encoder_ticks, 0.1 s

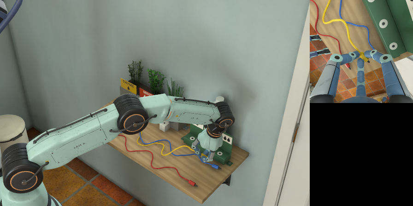R joints 10 59 46 16 75 26, 642 -54 78, -8 26 -96, 75 -63 -23, 12, tips 0 -13 146, 14 9 147, -11 4 144. Torso joints 292. Base. Camera -115 -1028 1290, 38 69 -62, 87 -49 0
2161,2724,2574,2224,2906,2345,12,0,-13,146,14,9,147,-11,4,144,292,0,0,2048

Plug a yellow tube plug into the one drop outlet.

2184,2766,2508,2339,2983,2418,1,0,-5,142,-1,-1,139,-2,1,140,292,0,0,2048
